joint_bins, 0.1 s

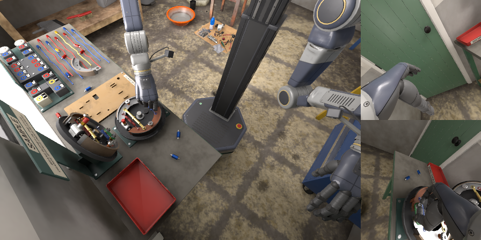R joints 60 84 -116 104 77 -30 -1, 449 -163 66, 0 0 -100, 66 75 0, 3, tips 18 33 107, 18 56 108, 7 45 63, -10 43 56, -22 42 51. L joints 58 17 -12 114 39 -86 -32, 442 404 164, 29 0 -96, -96 0 -29, 96, tips 15 12 123, 21 -106 124, 4 -106 125, -13 -107 122, -28 -104 102. Torso joints 602. Base. Camera 700 138 640, -40 -27 -88, -59 81 2

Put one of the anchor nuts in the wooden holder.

128 129 129 128 128 127 128 0 128 128 128 128 128 128 128 128 128 128 128 128 128 128 128 128 128 128 128 128 128 128 255 128 128 128 128 128 128 128 128 128 128 128 128 128 128 128 128 128 128 128
